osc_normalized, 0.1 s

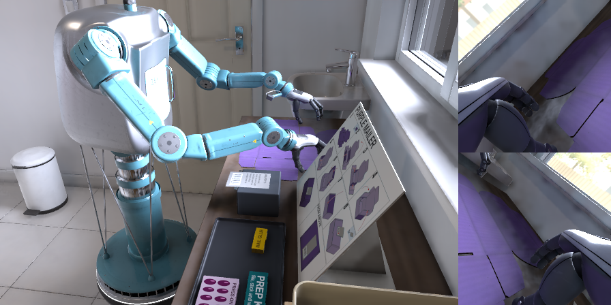R 656 -91 27, 29 18 -94, 80 50 34, 60, tips 15 10 124, 21 84 125, 4 85 125. L 661 280 28, 33 -8 -94, -91 24 -34, 59, tips 15 -10 125, 21 -84 126, 4 -84 125. Base. Camera 582 -1105 586, -16 87 -46, 99 17 -4

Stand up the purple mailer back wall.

[0.000, 0.000, 0.000, 0.000, 0.000, 0.000, -0.25, 0.000, 0.000, 0.000, 0.000, 0.000, 0.000, 0.000, 0.000, 0.000, 0.000, 0.000, 0.000, 0.000, 0.000, 0.000, -0.24, 0.000, 0.000, 0.000, 0.000, 0.000, 0.000, 0.000, 0.000, 0.000, 0.000, 0.000, 0.000]
